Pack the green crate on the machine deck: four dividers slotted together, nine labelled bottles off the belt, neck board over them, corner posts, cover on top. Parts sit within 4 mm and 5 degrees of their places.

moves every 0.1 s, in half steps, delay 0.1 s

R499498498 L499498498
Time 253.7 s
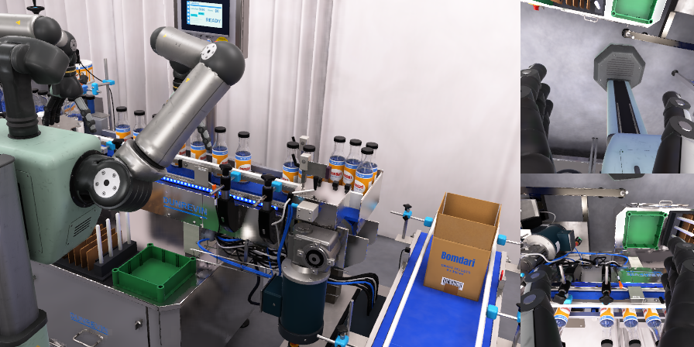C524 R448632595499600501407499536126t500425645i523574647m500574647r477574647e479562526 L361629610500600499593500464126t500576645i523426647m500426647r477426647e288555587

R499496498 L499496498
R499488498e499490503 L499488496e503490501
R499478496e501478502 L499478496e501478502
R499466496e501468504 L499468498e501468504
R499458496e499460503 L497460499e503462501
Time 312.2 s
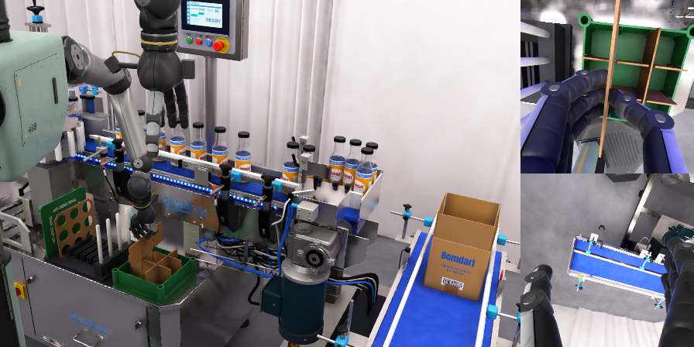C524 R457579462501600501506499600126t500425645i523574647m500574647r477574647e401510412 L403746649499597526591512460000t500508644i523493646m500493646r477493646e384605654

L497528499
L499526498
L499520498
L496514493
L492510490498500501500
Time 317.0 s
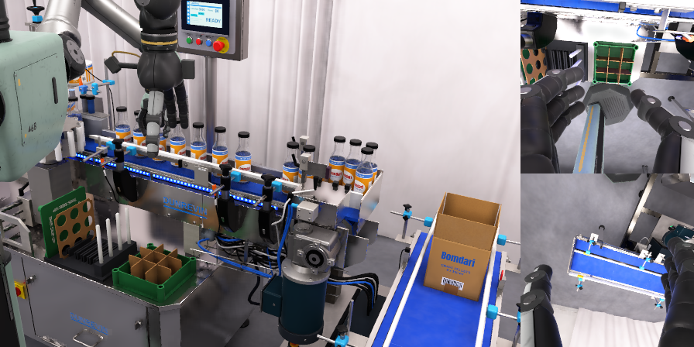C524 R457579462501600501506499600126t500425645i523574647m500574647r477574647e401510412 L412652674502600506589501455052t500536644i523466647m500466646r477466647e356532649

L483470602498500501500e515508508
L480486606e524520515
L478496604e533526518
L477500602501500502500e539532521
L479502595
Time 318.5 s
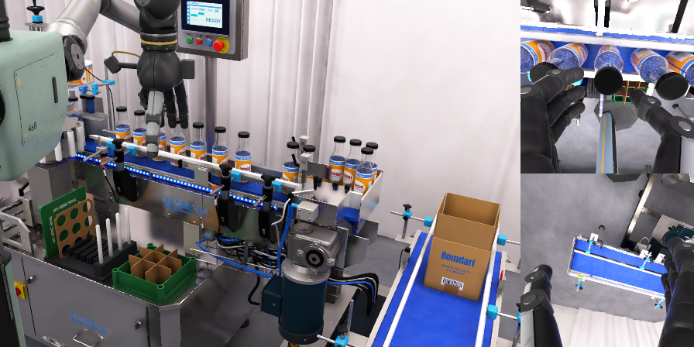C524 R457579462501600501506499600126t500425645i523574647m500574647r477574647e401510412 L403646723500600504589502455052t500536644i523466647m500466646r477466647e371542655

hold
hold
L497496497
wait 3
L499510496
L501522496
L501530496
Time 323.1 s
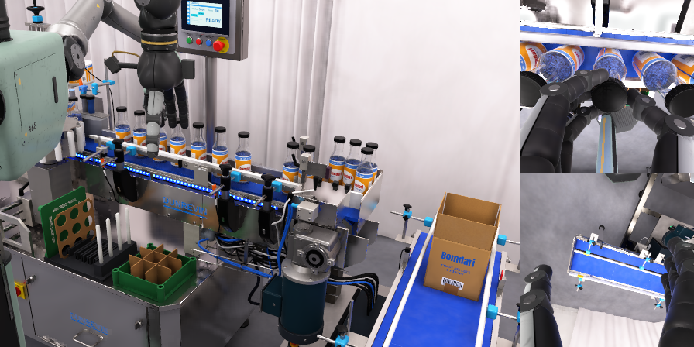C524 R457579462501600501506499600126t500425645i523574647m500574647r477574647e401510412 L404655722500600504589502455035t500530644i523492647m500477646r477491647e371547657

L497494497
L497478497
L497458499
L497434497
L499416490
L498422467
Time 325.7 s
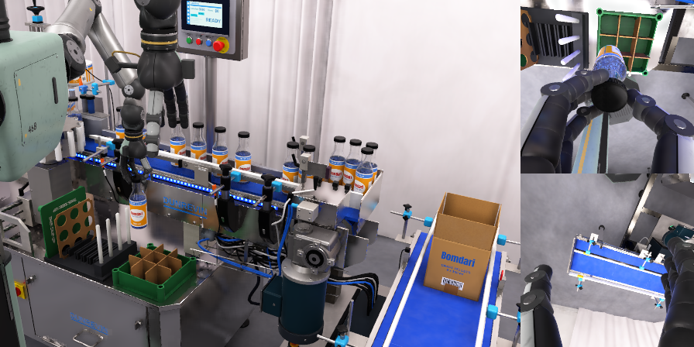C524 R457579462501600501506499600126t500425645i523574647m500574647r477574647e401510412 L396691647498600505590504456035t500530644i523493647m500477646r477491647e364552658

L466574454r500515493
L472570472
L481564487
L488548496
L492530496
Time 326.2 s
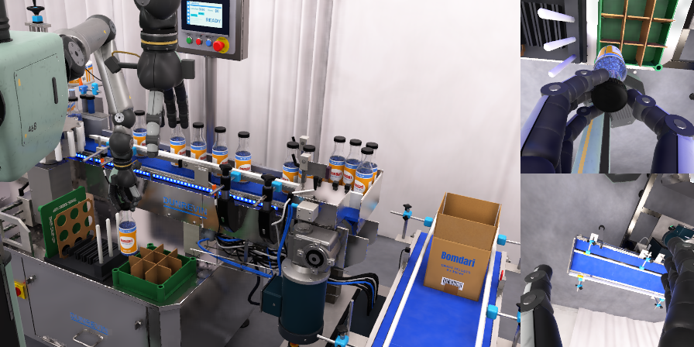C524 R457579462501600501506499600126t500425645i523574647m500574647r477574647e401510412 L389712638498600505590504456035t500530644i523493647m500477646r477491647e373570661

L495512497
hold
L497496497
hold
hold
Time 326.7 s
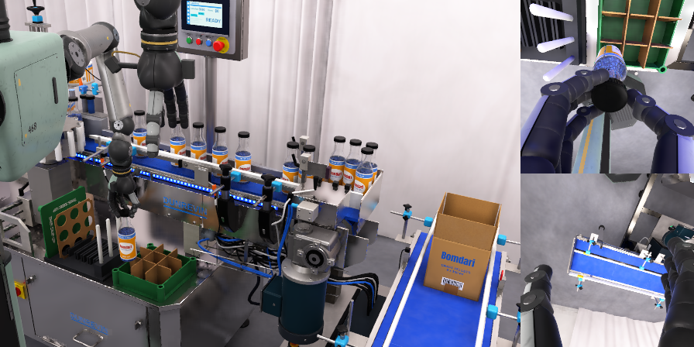C524 R457579462501600501506499600126t500425645i523574647m500574647r477574647e401510412 L388716638498600505590504456035t500530644i523493647m500477646r477491647e374573661

hold
hold
hold
hold
L497498499
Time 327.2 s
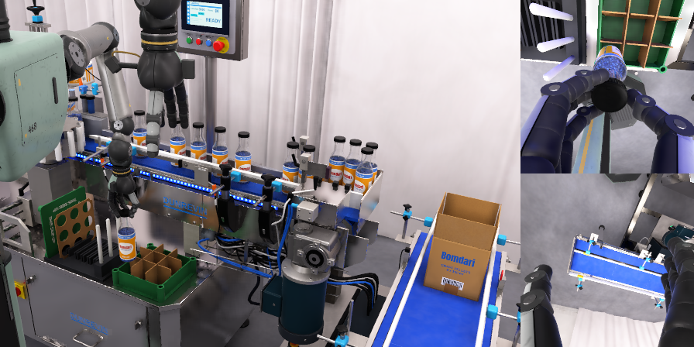C524 R457579462501600501506499600126t500425645i523574647m500574647r477574647e401510412 L388716638498600505590504456035t500530644i523493647m500477646r477491647e374574661

L496502501497500499500
L493508504496500499500
L495516504
L498520501
L499520498
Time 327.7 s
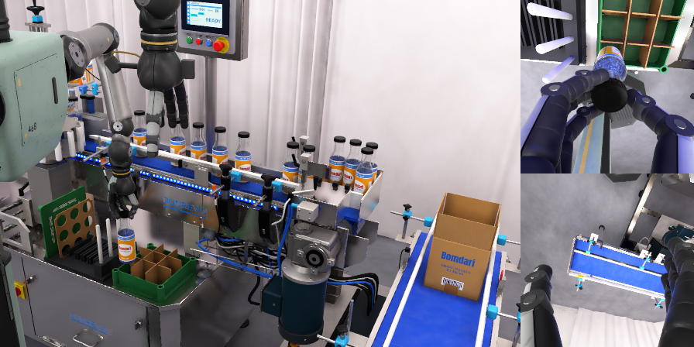C524 R457579462501600501506499600126t500425645i523574647m500574647r477574647e401510412 L387718639498600503590503456035t500530644i523493647m500477646r477491647e375575661

L501520502
L504522501
L504524501
L504528499
L500534500
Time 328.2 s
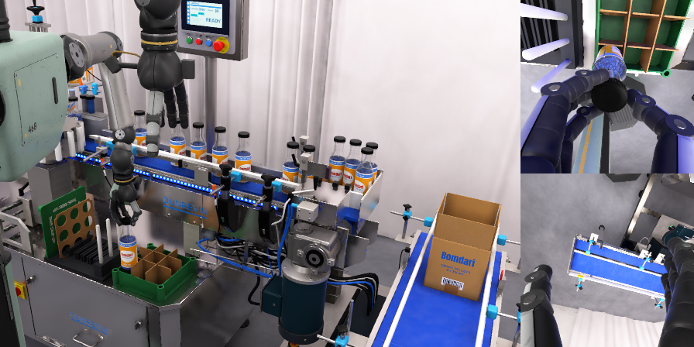C524 R457579462501600501506499600126t500425645i523574647m500574647r477574647e401510412 L388725639498600503590503456035t500530644i523493647m500477646r477491647e377581661

L497544499
L495550497
L495540497
L497526497
L497512497
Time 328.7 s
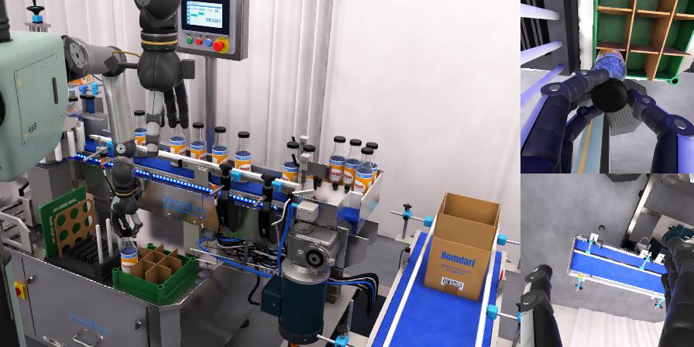C524 R457579462501600501506499600126t500425645i523574647m500574647r477574647e401510412 L388737639498600503590503456035t500530644i523493647m500477646r477491647e380592659

hold
Lt500477493m500513495
hold
hold
hold
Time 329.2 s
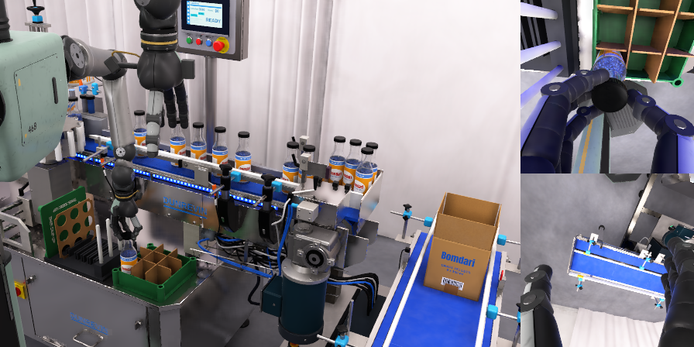C524 R457579462501600501506499600126t500425645i523574647m500574647r477574647e401510412 L388739639498600503590503456035t500530644i523493647m500477646r477491647e380594658

L500498500
hold
hold
L499496498
hold
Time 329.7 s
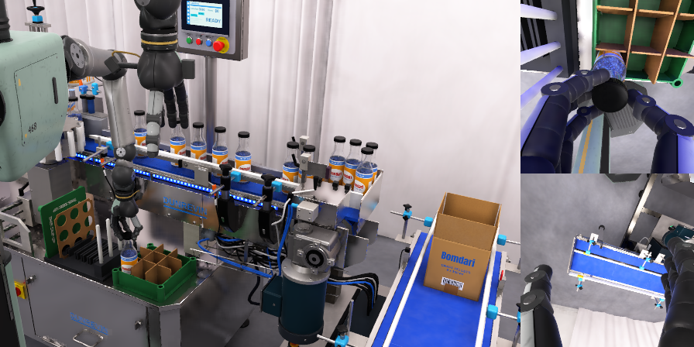C524 R457579462501600501506499600126t500425645i523574647m500574647r477574647e401510412 L388740639498600503590503456035t500530645i523493647m500477646r477492647e380594658

hold
hold
L497498499499500498500
L495500497497500497500
L495502497
L497504499
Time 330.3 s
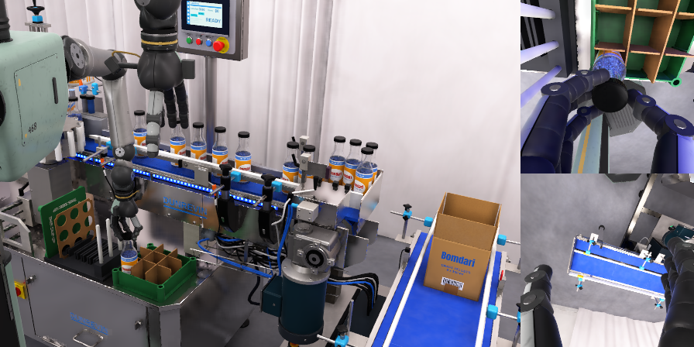C524 R457579462501600501506499600126t500425645i523574647m500574647r477574647e401510412 L388740639500600502590501456035t500530645i523493647m500477646r477492647e380594658

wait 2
L497500499t500482495i500509496m500509497r500511495
Lt500494499i500503499m500503500r500504499
Lt500501500i500499500m500499500r500499500
hold
Lm500499500
Lt500501500i500499500m500499500r500499500
Lt500502500i500497500m500497500r500497500
Lt500507500i500491499m500493500r500491499
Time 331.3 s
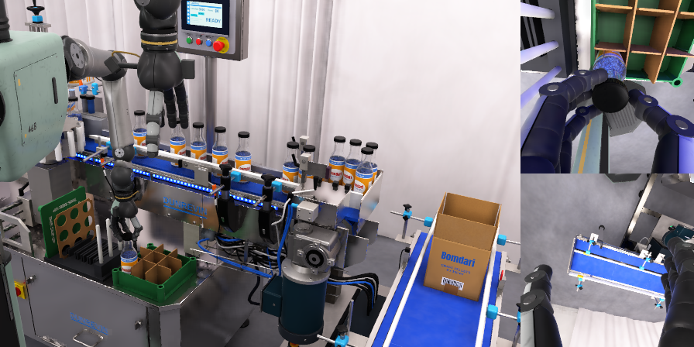C524 R457579462501600501506499600126t500425645i523574647m500574647r477574647e401510412 L388741639500600501590501456040t500533645i523491647m500475646r477489647e380595658

Lt500510500i500488499m500490501r500488499
Lt500510500i500481499m500490501r500479499
Lt500506500i500475499r500479499
Lt500502500i500477499m500496500r500479499
L497496499t500499500i500491500m500499500r500493500
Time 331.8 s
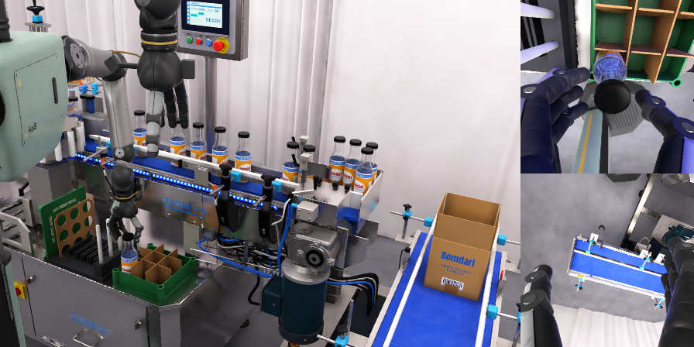C524 R457579462501600501506499600126t500425645i523574647m500574647r477574647e401510412 L388741639500600501590501456061t500542645i523468646m500464647r477467646e380595658

L497480499t500498500i500500501m500501500r500500501
L499458498t500497500i500504501m500502500r500504501
L507430502t500497500m500502500
L513408508502500499500t500496500
L522400516
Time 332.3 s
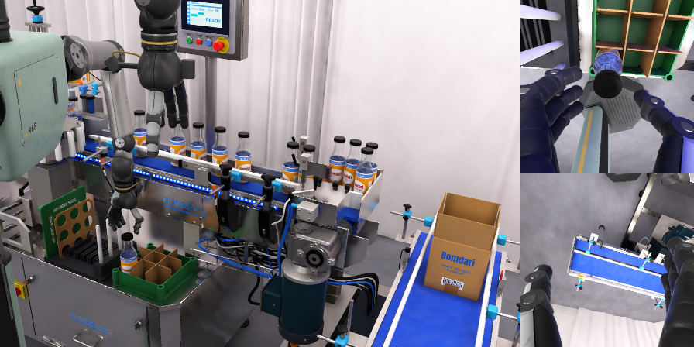C524 R457579462501600501506499600126t500425645i523574647m500574647r477574647e401510412 L389729640500600502590501456058t500540645i523465646m500465647r477465646e378587660

L530400520504500499500t500497500i500501500
L535400522504500499500e462420500
L533400525504500499500e458426495
L528400528e459426490
L526398534502500499500t500499500e466424486
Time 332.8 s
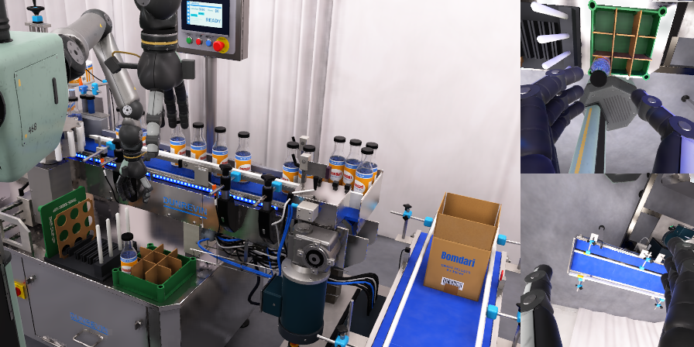C524 R457579462501600501506499600126t500425645i523574647m500574647r477574647e401510412 L398702646501600505590501456055t500537645i523465646m500465647r477465646e369564661

L521402537502500499500e463430483
R497500497 L516402543
L511406547
L508406554
L502408558
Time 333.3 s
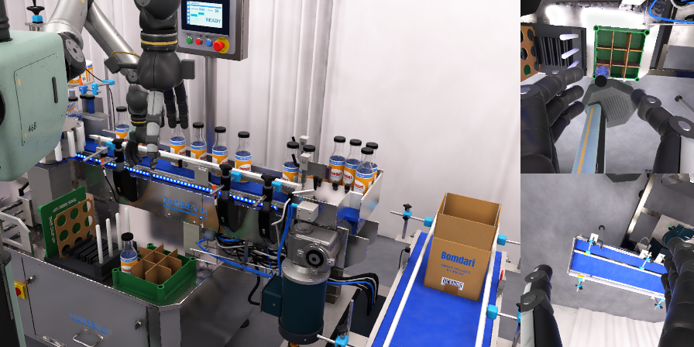C524 R457579462501600501506499600126t500425645i523574647m500574647r477574647e401510412 L403675658501600506590502455054t500537645i523465646m500465647r477465646e359544655

L499410559
L494414565
L492422572498500501500e480470479
L485434581
L479446589
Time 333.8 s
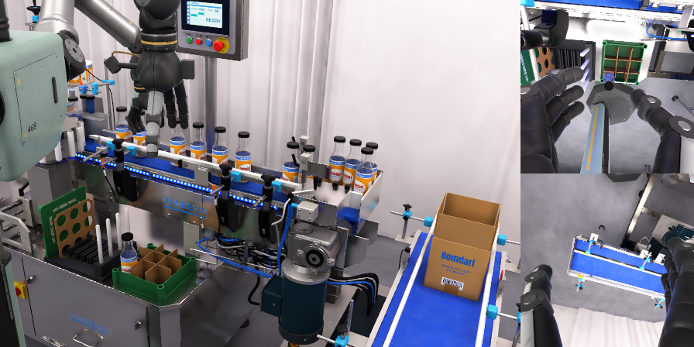C524 R457579462501600501506499600126t500425645i523574647m500574647r477574647e401510412 L403652677501600506589501455054t500537645i523465646m500465647r477465646e351531647

L473462595
L470474599498500501500
L465490598
L463500599
L461502599
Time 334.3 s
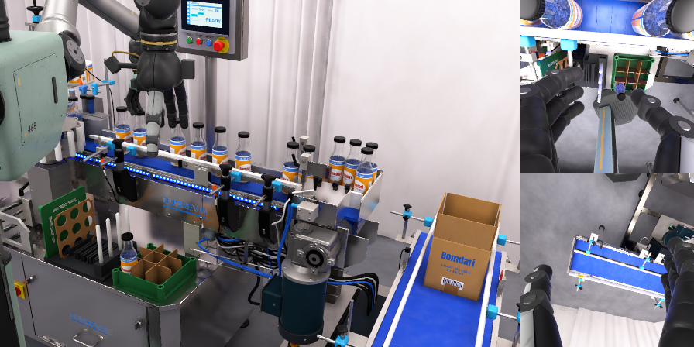C524 R457579462501600501506499600126t500425645i523574647m500574647r477574647e401510412 L395645704501600504589501455054t500537645i523465646m500465647r477465646e354530648

L461502599
L464502590
L467502578501500502500
L477500556
L486498534
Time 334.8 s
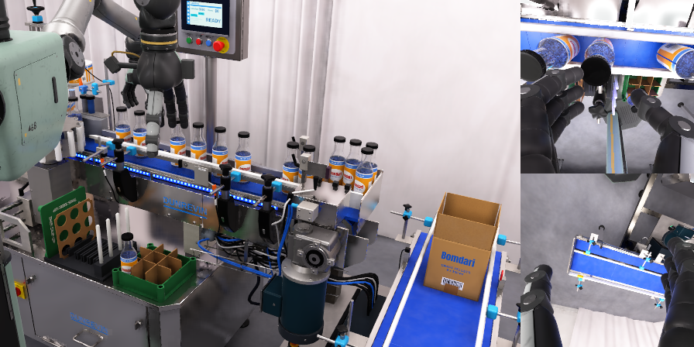C524 R457579462501600501506499600126t500425645i523574647m500574647r477574647e401510412 L385647729500600503589502455054t500537645i523465646m500465647r477465646e364541655

L492498513
L494496502
hold
hold
L497510499
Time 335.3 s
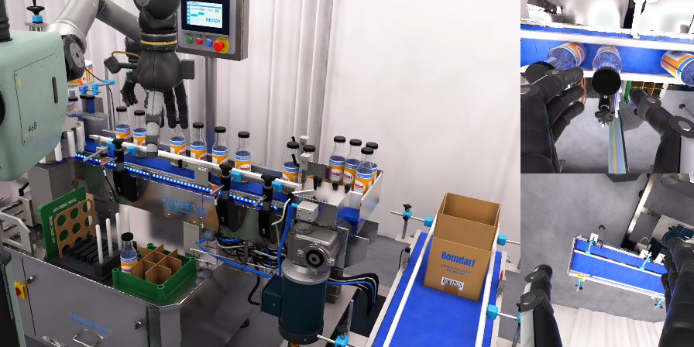C524 R457579462501600501506499600126t500425645i523574647m500574647r477574647e401510412 L384646732500600504589502455054t500537645i523465646m500465647r477465646e367545656

L497522499
L499530498
L499528498
L497524497
L497516497
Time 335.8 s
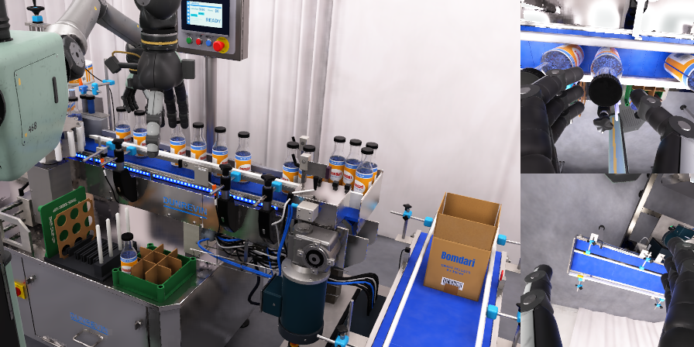C524 R457579462501600501506499600126t500425645i523574647m500574647r477574647e401510412 L384653732500600504589502455054t500537645i523465646m500465647r477465646e367548657

L497506497
hold
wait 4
L495498497
hold
hold
